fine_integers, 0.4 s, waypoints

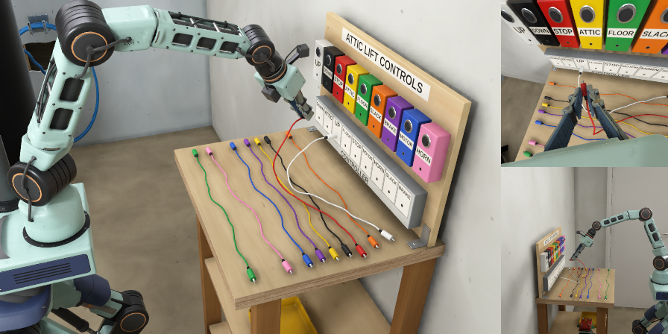R 665 45 208, 56 27 -78, 43 -90 0, 12. Base. Camera 159 -1032 823, 27 79 -55, 95 -32 0
66463,4519,20776,-27667,-6285,-9610,1246,0,0,0

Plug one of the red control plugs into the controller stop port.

69362,759,16358,-29203,-2165,-10134,57,16,25,-1
